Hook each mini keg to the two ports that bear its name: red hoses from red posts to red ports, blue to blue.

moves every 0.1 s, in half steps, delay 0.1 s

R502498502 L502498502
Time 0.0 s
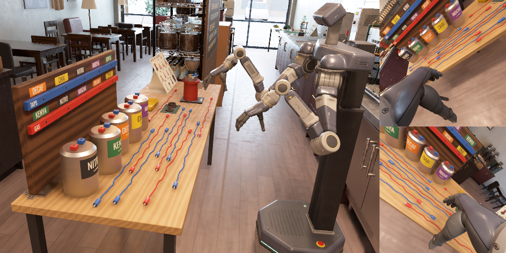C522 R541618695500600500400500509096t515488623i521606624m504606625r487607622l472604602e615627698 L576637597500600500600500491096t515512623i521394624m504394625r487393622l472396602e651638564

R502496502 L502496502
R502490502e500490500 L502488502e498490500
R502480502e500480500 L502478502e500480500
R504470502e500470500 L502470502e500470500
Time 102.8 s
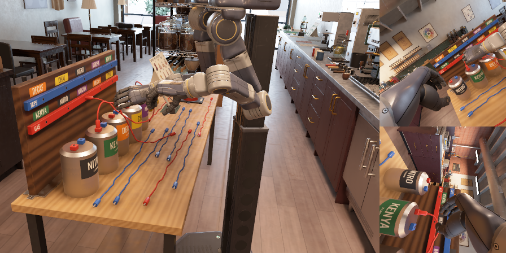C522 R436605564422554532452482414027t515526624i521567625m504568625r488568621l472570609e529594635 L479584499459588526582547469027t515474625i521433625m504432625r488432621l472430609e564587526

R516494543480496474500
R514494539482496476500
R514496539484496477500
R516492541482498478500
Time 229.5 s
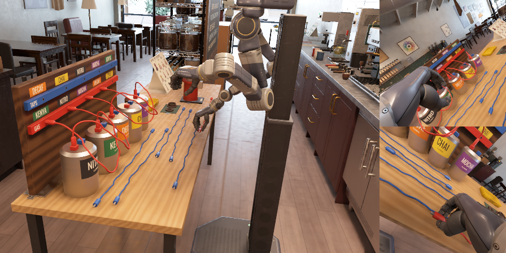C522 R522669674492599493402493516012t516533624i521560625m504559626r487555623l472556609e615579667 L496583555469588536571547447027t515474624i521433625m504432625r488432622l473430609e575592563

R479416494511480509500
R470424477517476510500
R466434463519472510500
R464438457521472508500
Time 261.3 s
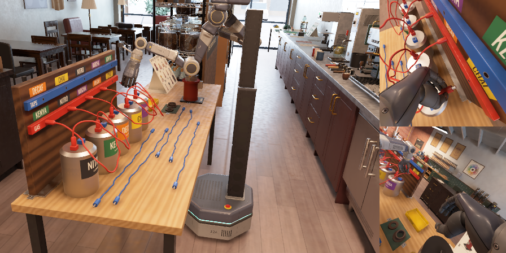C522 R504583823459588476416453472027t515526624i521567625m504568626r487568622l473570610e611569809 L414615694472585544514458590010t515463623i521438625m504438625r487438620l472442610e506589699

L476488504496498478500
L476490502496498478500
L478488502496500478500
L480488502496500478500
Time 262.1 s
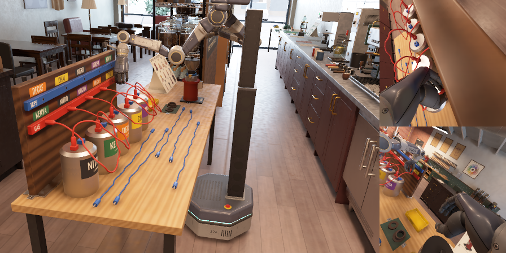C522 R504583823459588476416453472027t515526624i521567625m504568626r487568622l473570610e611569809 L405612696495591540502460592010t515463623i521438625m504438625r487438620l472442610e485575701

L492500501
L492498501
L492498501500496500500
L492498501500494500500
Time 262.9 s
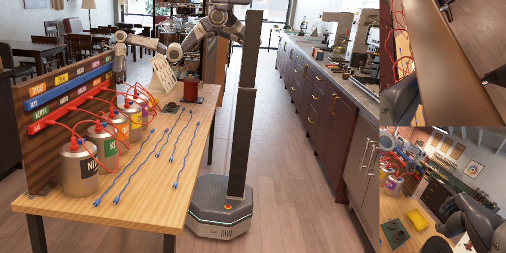C522 R504583823459588476416453472027t515526624i521567625m504568626r487568622l473570610e610569809 L402612696494592540499460592010t514463622i521439626m504437625r487439620l472442610e482571701

Lt505475489i500518493m501510496r500502500l500501500
Lt505474488
L494498503t505473488i499519493m501511496
L484498505500494498500t505473487r501503499
L474496506500488496500t505472486i499520492m500512495
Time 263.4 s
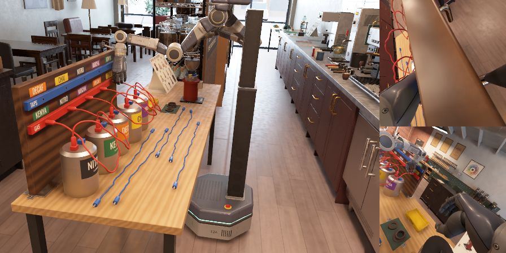C522 R504583823459588476416453472027t515526624i521567625m504568626r487568622l473570610e610569809 L402613696495592540499460592010t514462623i521439626m504437626r487439621l472443610e482571701

L469496509500486496500t506471486i500521492m500513495l500501500
L465494509500486498500t508470485i499522491
L469494509t510469485m502516494
Lt511469484i497522491
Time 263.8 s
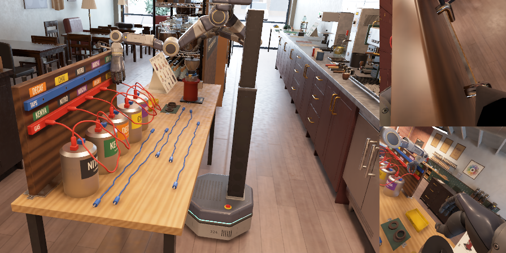C522 R505583823459588476416453472027t515526624i521567625m504568626r487568622l473570610e610569809 L400613696496592538487462591008t508460622i523440626m502434627r488438621l472443610e475563702

Lt511471486i499522491l501501500
L475496510t511476489i500520493m502516494r500503499
Lt511481492i500517494m502515494r500502500
Lt510486496i498513496m502514495r500501500l500501500
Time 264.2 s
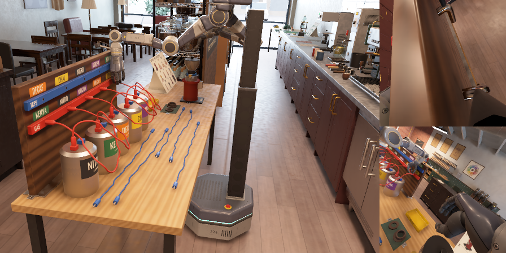C522 R505583823459588476416453472027t515526624i521567625m504568626r487568622l473570610e611569809 L399612696496592538486462591007t507458621i522441626m502433628r488439621l473444610e475562702

Lt510491498i500510497m502513496
R492502503 L475498514500498502500t510496500i500507498m502511496
L473498516500496500500t510498500i500506498r500499501l500501500
L472498519500498498500
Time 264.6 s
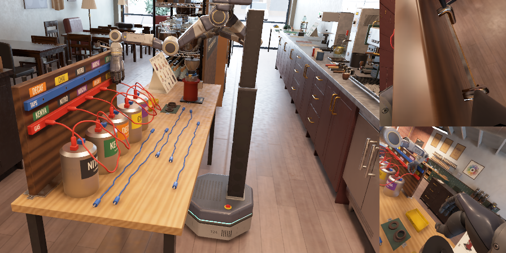C522 R505583823459588476416453472027t515526624i521567625m504568626r487568622l473570610e610569809 L399612696494592538486461591008t505460622i521441626m503434628r488440621l473445610e475563702

L470496519
L470496519500500496500
hold
hold
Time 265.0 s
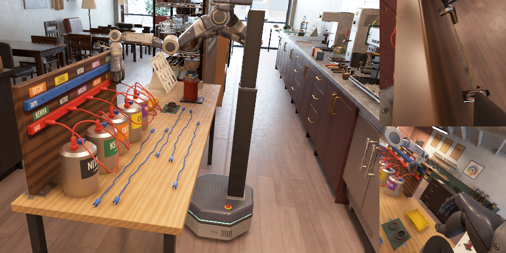C522 R506582822459588476416453472027t515526624i521567625m504568626r487568622l473570610e610569810 L399612696492592538484461591008t506461622i522441626m504434627r488440621l473446610e475561702

L468498523500500496500
L466498525
L464498525497500494500
L462498528497498492500
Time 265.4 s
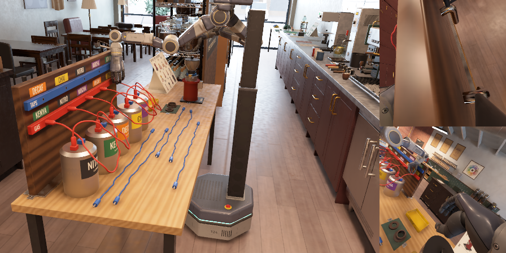C522 R506582822459588476416453472027t515526624i521567625m504568626r487568622l473570610e610569810 L399612696492592539483460590008t506461622i522441626m504434627r487439621l473446610e474561702

hold
hold
hold
hold
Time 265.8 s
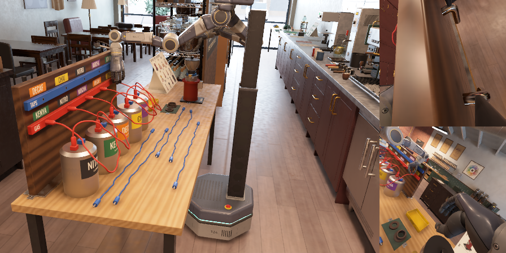C522 R506582822458588476417453472027t515526624i521567625m504568626r487568622l473570610e610569810 L399612696491592538481461590008t506461622i522442626m504434627r487439621l473446610e473559702

hold
L470498523500502496500
L481498516
L493500509498502496500
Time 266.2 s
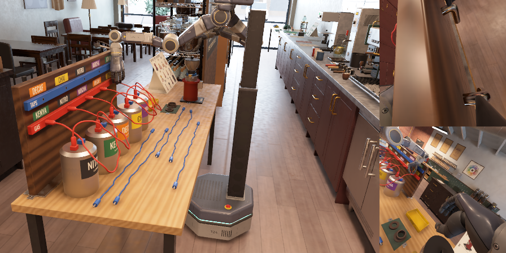C522 R506583822459588476416453472027t515526624i521567625m504568626r487568622l473570610e610569810 L398612696490591539481460590008t506461622i522442626m504434627r487439621l473446610e474561702

L500500504498500498500
L502500504
hold
Lr500501500
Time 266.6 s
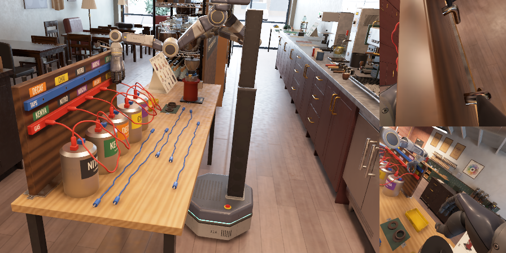C522 R504583823459588476416453472027t515526624i521567625m504568626r487568622l473570610e610569809 L399612696491592539481460590009t508462623i522442626m504434627r488440621l473446610e476565702

Lm500509497
Lt507494499
hold
hold
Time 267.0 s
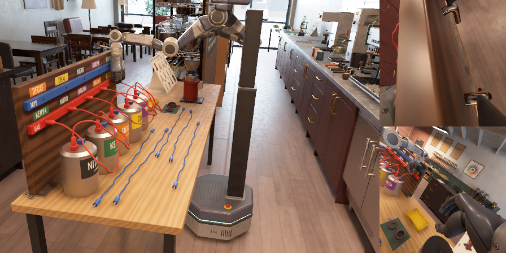C522 R504583823459588476416453472027t515526624i521567625m504568626r487568622l473570610e611569809 L399612696491592538481461590009t509463623i522443625m504436627r488441621l473446610e476564702

hold
hold
L500500502
L502500502500500502500
Lt503497500i500502500m500503499
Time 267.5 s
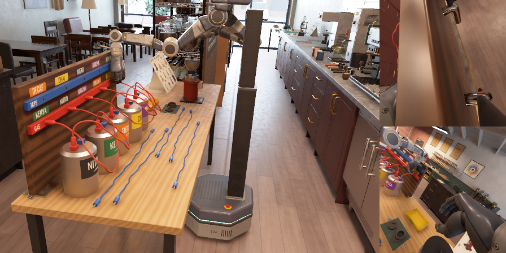C522 R504583823459588476416453472027t515526624i521567625m504568626r487568622l473570610e611569809 L399612696491592538481461590009t509464623i522443625m504436627r488441621l473446610e476564702

Lt499500500i500499500m500499500
Lt500502500i500498500m500498500r500498500l500498500
Lt500503500i500497500m500497500r500496500l500496500
Lt501504500i500496500m500496500r500495500l500495500
Lt503508500i500491500m500494499r500493500l500489500
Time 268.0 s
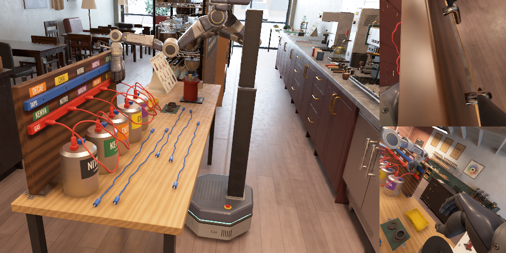C522 R504583823459588476416453472027t515526624i521567625m504568626r487568622l473570610e611569809 L399612696490592538481461590013t508465623i522441625m504434627r488439621l473444609e477565702

Lt505509501i500493500m500498499
Lt506508501m500501499l500492500
Lt506506501i499499500m500503499l500495500
Lt505503500
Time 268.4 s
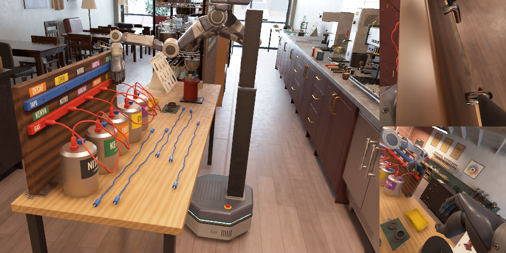C522 R504583823459588476416453472027t515526624i521567625m504568626r487568622l473570610e611569809 L399612696490592539481460590028t513474624i522433625m504430626r488432621l473433610e477565702

L504492496500508502500
L509482489501518506500
L515476485501524510500t501500500
L519476484501526510500t498497500
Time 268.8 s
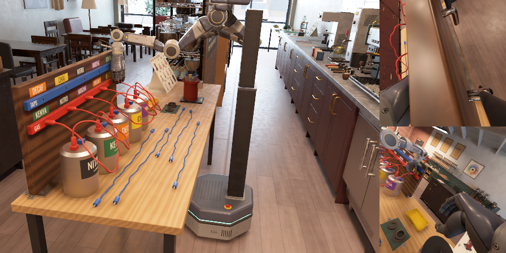C522 R504583823459588476416453472027t515526624i521567625m504568626r487568622l473570610e611569809 L400611695491591539488460591030t518477624i521433625m504432625r488432621l473430610e479568701

L519476484503528510500
L517476484503528512500
L513482489501518508500t499499500
L506492495500508502500
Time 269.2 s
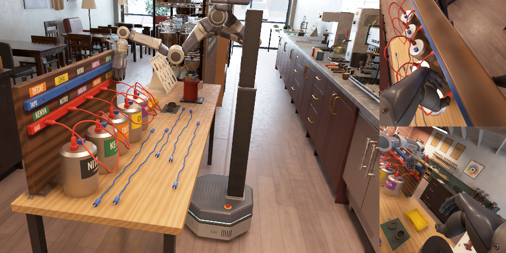C522 R504583823459588476416453472027t515526624i521567625m504568626r487568622l473570610e611569809 L403605692491590543511458590027t516474624i521433625m504432625r488432621l473430610e485574699

L502498500500502500500
hold
Lt500501500i500498500m500499500r500499500l500499500
L500506504500498504500r500498500l500498500
